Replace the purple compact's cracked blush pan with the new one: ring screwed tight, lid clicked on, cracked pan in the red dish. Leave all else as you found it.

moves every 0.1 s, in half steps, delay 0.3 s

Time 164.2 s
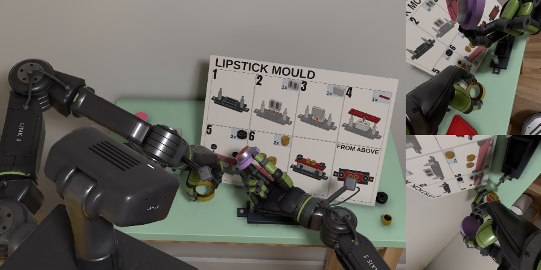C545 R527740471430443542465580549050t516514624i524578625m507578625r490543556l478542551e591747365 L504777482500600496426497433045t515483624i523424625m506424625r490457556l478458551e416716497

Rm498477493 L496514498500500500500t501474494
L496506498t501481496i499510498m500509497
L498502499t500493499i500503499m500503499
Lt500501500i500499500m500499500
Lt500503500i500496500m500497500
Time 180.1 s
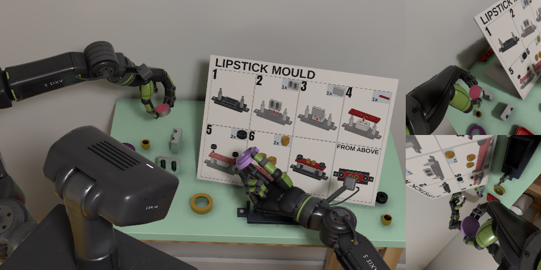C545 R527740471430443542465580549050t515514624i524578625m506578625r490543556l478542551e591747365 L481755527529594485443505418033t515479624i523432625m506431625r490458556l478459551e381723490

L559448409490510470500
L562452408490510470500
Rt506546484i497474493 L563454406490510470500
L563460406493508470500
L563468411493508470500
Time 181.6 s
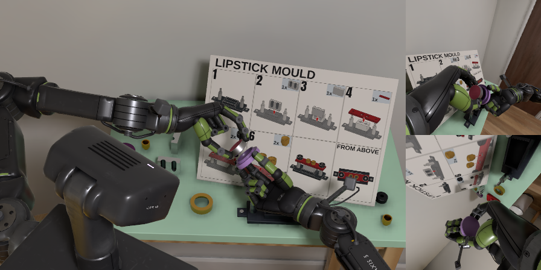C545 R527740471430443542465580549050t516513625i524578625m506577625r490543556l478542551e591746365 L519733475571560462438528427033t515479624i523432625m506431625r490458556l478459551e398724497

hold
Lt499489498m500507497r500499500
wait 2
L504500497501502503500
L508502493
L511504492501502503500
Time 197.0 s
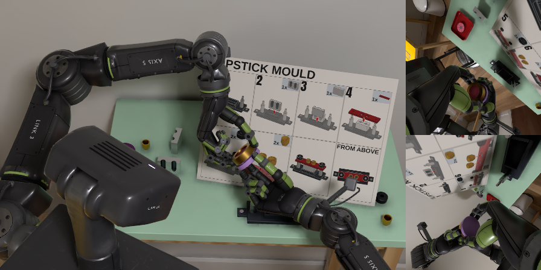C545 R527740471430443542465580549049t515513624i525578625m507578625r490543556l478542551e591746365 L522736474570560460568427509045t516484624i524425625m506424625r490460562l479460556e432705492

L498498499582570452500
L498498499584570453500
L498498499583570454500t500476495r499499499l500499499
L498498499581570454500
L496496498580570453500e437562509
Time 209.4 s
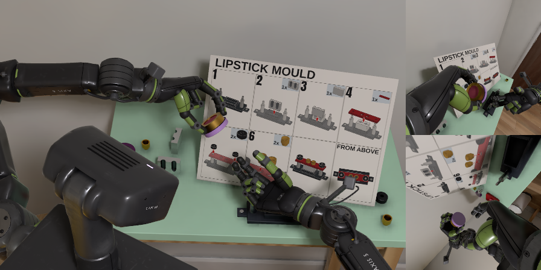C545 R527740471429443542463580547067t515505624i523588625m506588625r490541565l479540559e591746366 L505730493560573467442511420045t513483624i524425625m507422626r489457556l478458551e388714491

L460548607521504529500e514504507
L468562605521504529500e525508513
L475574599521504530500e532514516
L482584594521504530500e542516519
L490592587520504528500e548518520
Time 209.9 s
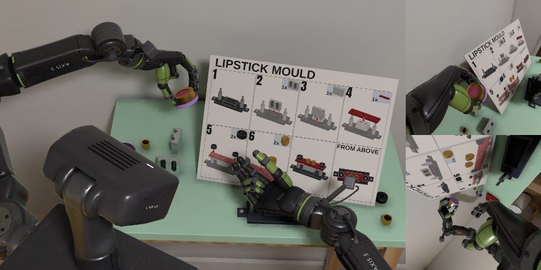C545 R527740471429443542463580547067t515505624i523588625m506588625r490541566l479539560e591746366 L492739522540589478436509424045t515483624i524425625m507422626r489457556l478458551e386716491

L500602576520504528500e554520518
L506606564518504527500
L508594542516504521500
L507576521513502515500
L505552507507500508500t503481497
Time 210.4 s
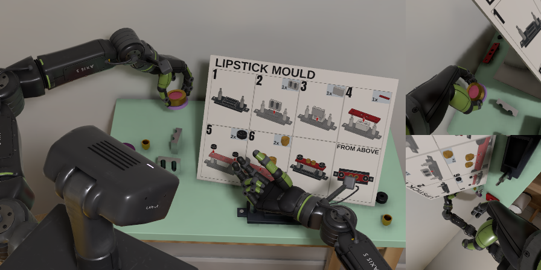C545 R527741471429443542463580547067t515505624i523588625m506588625r490541566l479539560e591746365 L487767549511599494431503428045t515483624i524425625m507422626r489457556l478458551e398721496

L502530501
L501516498
L499510497t501484498i499508499m500508498
Lt500493499i499503499m500503499
Lt500501500i500499500m500499500
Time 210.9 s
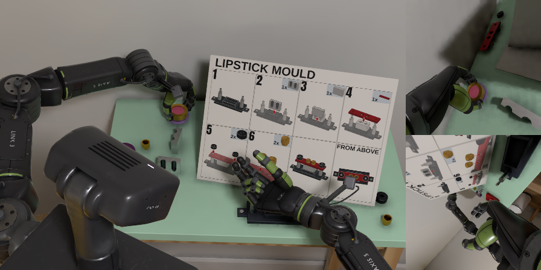C545 R527740471429443542463580547067t515505624i523588625m506588625r490541566l479539560e591746365 L488783555501600501430501429045t516483624i524425625m507423626r489457556l478458551e405727499

Lt500502500i500497500m500497500
Lt500504500i500495500m500495500
Lt499507500i500491500m500492500r500502503l501502502
Lt499506500i500493500m500495500r500501503l500501503
Lt499503500r500502507l501502505
Ll500501504
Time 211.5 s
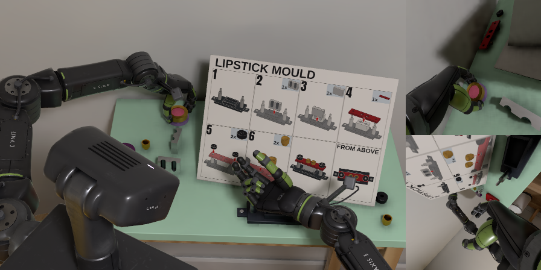C545 R527740471429443542463580547067t515505624i523588625m506588625r490541566l479539560e591746365 L488784555501600501430501429051t516487624i524422625m507420626r489457556l478458551e405727499

Lr500500504
Lr500500502l500500502
L498494499r500500502
L498490499l501500502
hold
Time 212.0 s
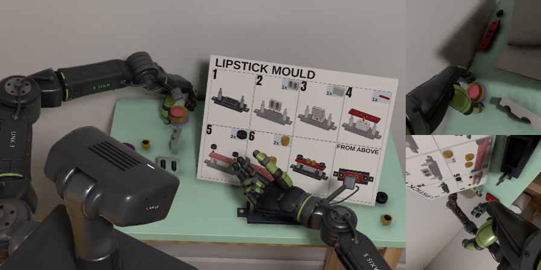C545 R527740471429443542463580547067t515505624i523588625m506588625r490541566l479539560e591746365 L488784555501600501430501429062t515492624i524415625m507415626r490459563l478460557e405727499

hold
Lr500501501
Ll500501501
hold
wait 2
R499498497
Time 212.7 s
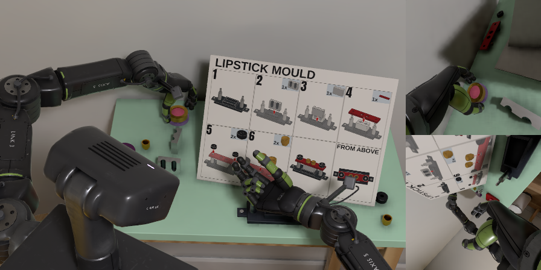C545 R527740471429443542463580547067t515505624i523588625m506588625r490541566l479539560e591746365 L488783555501600501430501429062t515492624i524415625m507415626r490460566l478461560e405727499

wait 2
L493470492502492501500t500503500i500497500m500497500
L481444479500482500500t500504500i500496500m500496500
L456432453500468500500
L430438429500454500500
L413454414500446500500
L407478409500444500500
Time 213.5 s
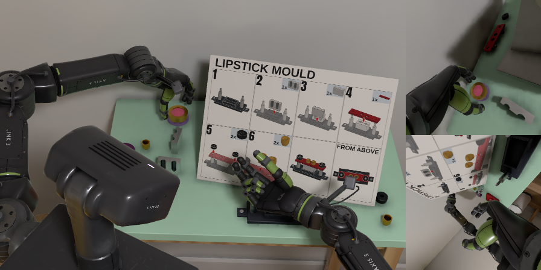C545 R527741471429443542463580547067t515505624i523588625m506588625r490541566l479539560e591746365 L486776552501600501437501422068t515495624i524412625m507412626r490460566l478461560e403724498

L411504410497444501500
L420526419497446501500e456500480
L440540441499458502500
L464542464499470502500
L485528481497484501500
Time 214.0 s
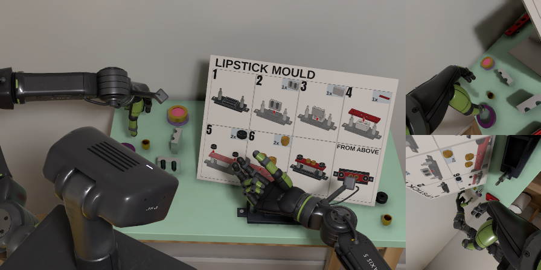C545 R527740471429443542463580547067t515505624i523588625m506588625r490541566l479539560e591746365 L465769531501600502477502403070t515496624i524411625m507411625r490460566l478461560e383717490

L495510493
hold
hold
hold
hold
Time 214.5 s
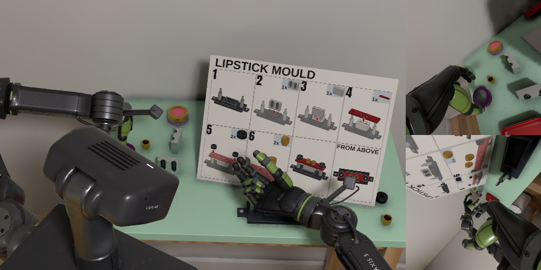C545 R527741471429443542463580547067t515505624i523588625m506588625r490541566l479539560e591746365 L456777522501600501501501400070t515496624i524411625m507411625r490460566l478461560e380719489

L497520492499498502500
L496540489
L497540492
L497528496
L497518496
L499508497
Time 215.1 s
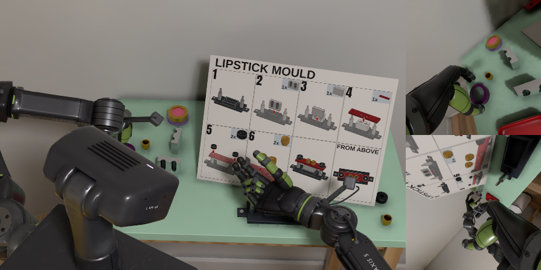C545 R527740471429443542463580547067t515505624i523588625m506588625r490541566l479539560e591746365 L456782521500600500502500400070t515496624i524411625m507411625r490460566l478461560e380721490

L501502498
hold
L498498499
Lt500494500i500507500m500506500
Lt500488500i500513500m500512500
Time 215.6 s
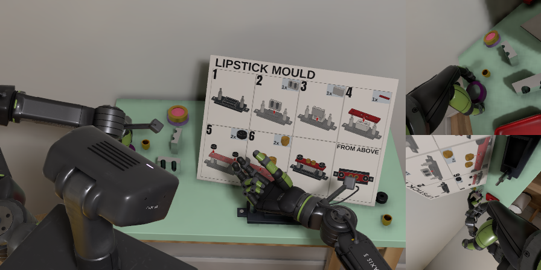C545 R527740471429443542463580547067t515505624i523588625m506588625r490541566l479539560e591746365 L456786521500600500502500400070t515496624i524411625m507411625r490460566l478461560e381723490

Lt500488500i500513500m500512500
Lt500490500i500505500m500505500
Lt500494500m499502499r500500499l501500499
Lt501481497i499508499m499508497r500500497l501499498
Lt503469493i498515498m499515496l501500497
Lt503466492i498517497m500517496r500500497l501500497
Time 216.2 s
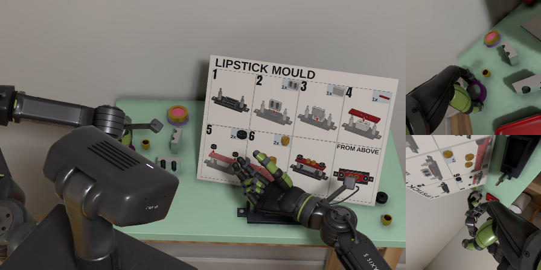C545 R527740471429443542463580547067t515505624i523588625m506588625r490541566l479539560e591746365 L456786521500600500502500400053t515489625i524421625m507420626r490460566l478461560e381723490

Lt503465491i498520496m500519495r500500497l501500497
Lr500500497
Lt502465491r500500497l500500498
Lr500499497l500500498
hold
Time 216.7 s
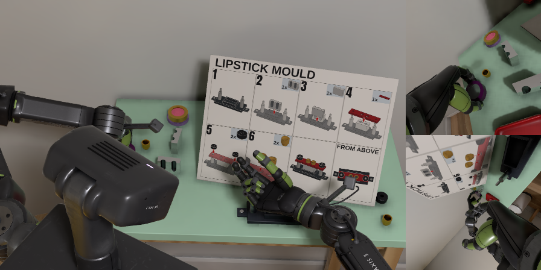C545 R527740471429443542463580547067t515505624i523588625m506588625r490541566l479539560e591746365 L456786521500600500502500400050t515486625i524421625m506420625r490460562l479461556e381723490

Lr500499497l500499498
hold
hold
L501498498r500499499l500499499
hold
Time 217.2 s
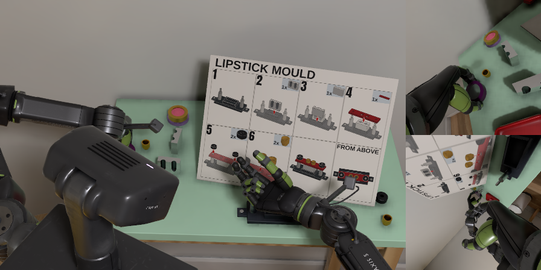C545 R527740471429443542463580547067t515505624i523588625m506588625r490541566l479539560e591746365 L456786521500600500502500400050t515486625i524422625m506421625r490460558l479460553e381723490

L499498497
L499498497r500498499l500499499
hold
L499486497
L501464498500504500500
L510438503500516500500
L525416513500534500500
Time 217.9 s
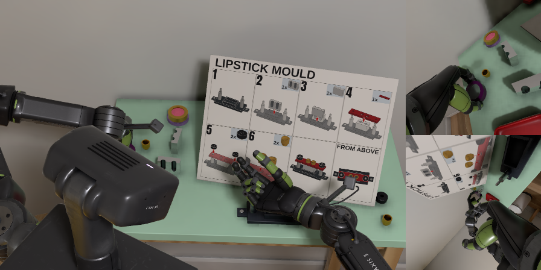C545 R527740471429443542463580547067t515505624i523588625m506588625r490541566l479539560e591746365 L456786521500600500502500400050t515486625i524422625m506421625r490457556l478458551e381723490

L548418533500548500500e506468496
L569440559500556500500
L581474579500556500500
L582506590498550499500
L576526589500542500500
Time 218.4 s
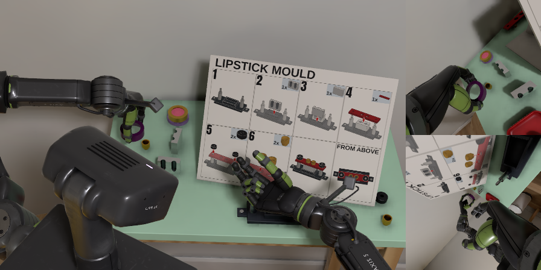C545 R527740471429443542463580547067t515505624i523588625m506588625r490541566l479539560e591746365 L464768526500600500474500404050t515486625i524422625m506421625r490457556l478458550e380717489

L567538581501534498500
R497498496500498500500 L551540564501528498500
L533540546503522499500
R499496497500500500500 L519528525503514499500
L505514507501506498500
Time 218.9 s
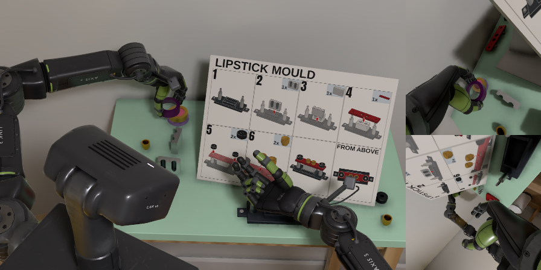C545 R527741471429443542463580547067t515505624i523588625m506588625r490541566l479539560e591746365 L483771547499600499440499420050t515486625i524422625m506421625r490457556l478458550e398720496

hold
hold
hold
R498500499 L503506504499500502500
L505512507498500504500
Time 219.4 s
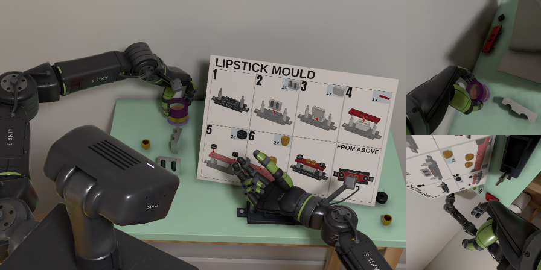C545 R527740471429443542463580547067t515505624i523588625m506588625r490541566l479539560e591746365 L488777554500600500431500428050t515486625i524422625m506421625r490457556l478458550e405724498

L504516504
L500514500
L497508496
hold
hold
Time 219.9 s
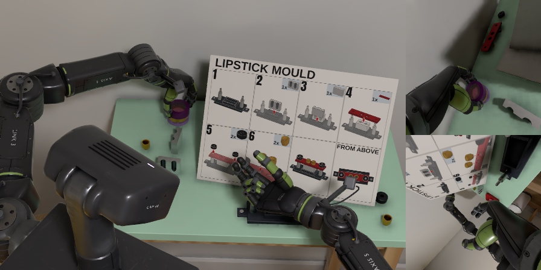C545 R527741471429443542463580547067t515505624i523588625m506588625r490541566l479539560e591746365 L489780555498600499431498428050t515486625i524422625m506421625r490457556l478458550e407725499

L498498499
L498500499t504459487i498522495m500521494
L498506499t504456485i497524494m500523493
L498512499t504455484i497525494
L498516499
L499516497e504500500
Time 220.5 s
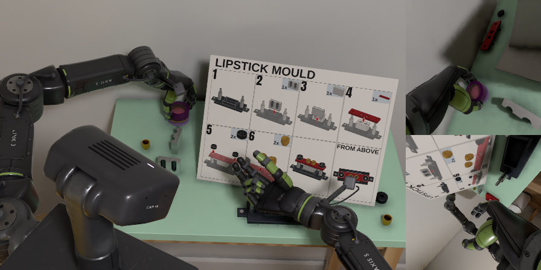C545 R527741471429443542463580547067t515505624i523588625m506588625r490541566l479539560e591746365 L488781555498600499431498428050t515486625i524422625m506421625r490457556l478458550e407726499

L499520497
L499526497
L496532498
L496536498
hold
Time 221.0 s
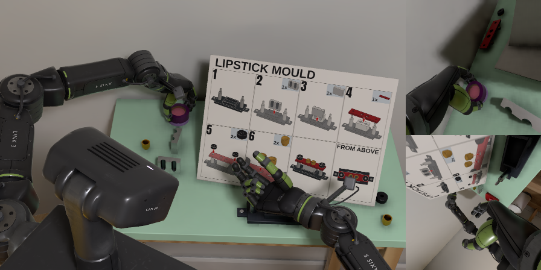C545 R527740470429443542463580547067t515505624i523588625m506588625r490541566l479539560e591746365 L489783555499600500431500428050t514486624i523422625m506421625r490457556l478458550e407726499

hold
hold
L495524497
L495514497t504464491i499517497m500517496
L496506498t501488499i500506499m500506499
L496498498t500501500i500499500m500499500
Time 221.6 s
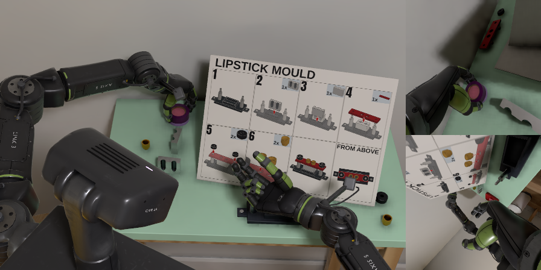C545 R527740470429443542463580547067t515505624i523588625m506588625r490541566l479539560e591746366 L489784555500600501431500428050t514487624i523423625m506422624r490457556l478458550e407727499

L497496496t500503500i499497500m500497500
L497494496t500504499i499495500m500495500
L497492496t501510499i499488500m500488500r500502504l501502504
L497488496t501506500i500491500m500491500r500501504l500501503
L499468497t501506500i500492500m500492500r500502507l501502505
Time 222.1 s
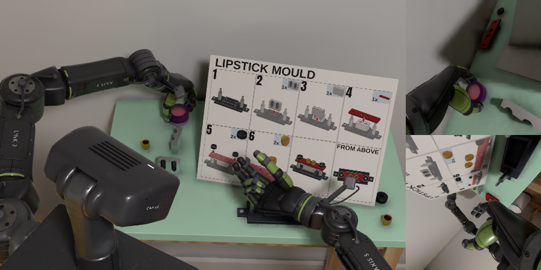C545 R527741471429443542463580547067t515505624i523588625m506588625r490541566l479539560e591746366 L489783555498600499431498428056t514490624i524420625m506419625r490457556l478458550e407726499

L497440496t500502500m500497500r500501504l500501503
L489416481t500502500r499500503
L479406465r500500502l500500502
L479420462t500500501r500500502
L484442470r500500502l501500502
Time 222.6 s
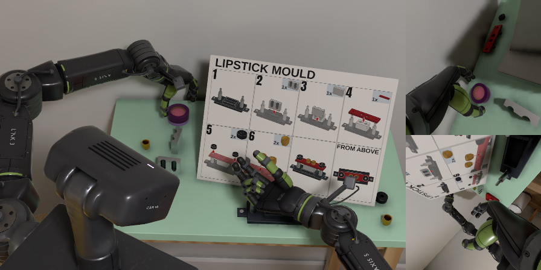C545 R527741471429443542463580547067t515505624i523588625m506588625r490541566l479539560e591746365 L488774554498600499431498428076t515499624i523408625m506407625r490459563l478461556e407723498

L490470484r500500502
Ll500500502
Ll500500501
hold
hold
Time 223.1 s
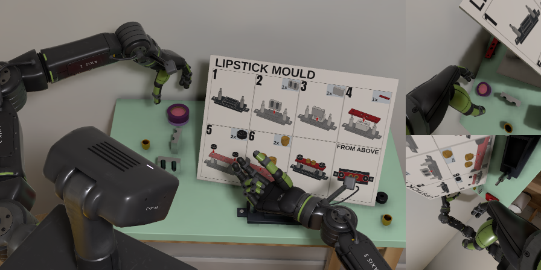C545 R527741471429443542463580547067t515505624i523588625m506588625r490541566l479539560e591746365 L484759547498600499431498428076t515499625i523408625m506407625r490459566l479461559e400716496

hold
hold
hold
hold
hold
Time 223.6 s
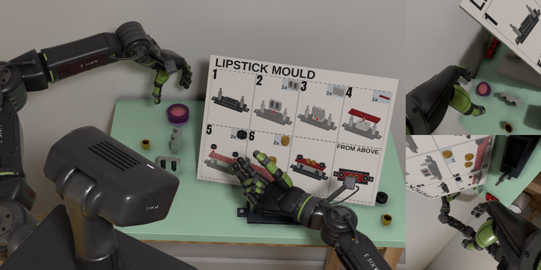C545 R527741471429443542463580547067t515505624i523588625m506588625r490541566l479539560e591746365 L484759547498600499431498428076t515499625i523408625m506407625r490459566l478461559e400716496

hold
hold
hold
hold
hold
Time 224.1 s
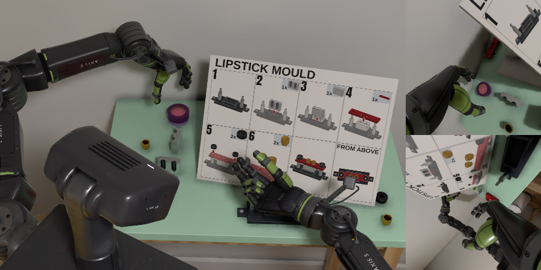C545 R527741471429443542463580547067t515505624i523588625m506588625r490541566l479539560e591746365 L484759547498600499431498428076t515499625i523408625m506407625r490459566l478461559e400716496

done
